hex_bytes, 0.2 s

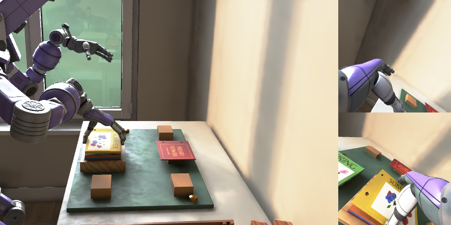R -209 537 1283, 3 100 5, 99 -4 13, 96, tips 15 -19 119, 21 114 120, 4 112 122, -13 112 119. L -300 315 1740, 62 45 -65, -72 0 -69, 96, tips 15 12 123, 21 -106 124, 4 -106 125, -13 -107 122. Base. Camera 625, 1 31 95, 100 -5 0

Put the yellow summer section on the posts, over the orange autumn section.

800800800800800800000800800800800800800800800800800800800800800800800800800000800800800800800800800800800800800800800800800
